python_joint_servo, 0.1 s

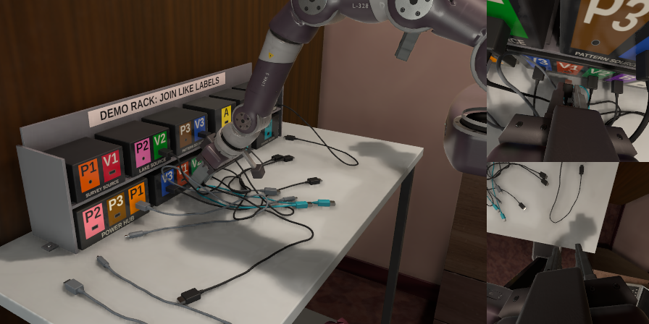R joints 32 -4 13 130 25 33 -73, 333 -299 293, 27 11 -96, 35 -94 -1, 29. L joints -1 62 16 78 1 -16 -1, 644 181 42, 63 0 -78, -1 -100 0, 19. Torso joints 841. Base. Camera 38 977 490, 48 -79 -38, -85 -52 1
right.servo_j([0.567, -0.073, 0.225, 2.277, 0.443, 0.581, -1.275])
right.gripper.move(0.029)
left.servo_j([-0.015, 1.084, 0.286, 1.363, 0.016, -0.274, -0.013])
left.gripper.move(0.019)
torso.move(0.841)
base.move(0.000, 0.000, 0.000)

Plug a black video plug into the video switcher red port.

right.servo_j([0.566, -0.073, 0.225, 2.277, 0.443, 0.581, -1.274])
left.servo_j([-0.004, 1.091, 0.279, 1.349, -0.030, -0.262, 0.028])
left.gripper.move(0.000)
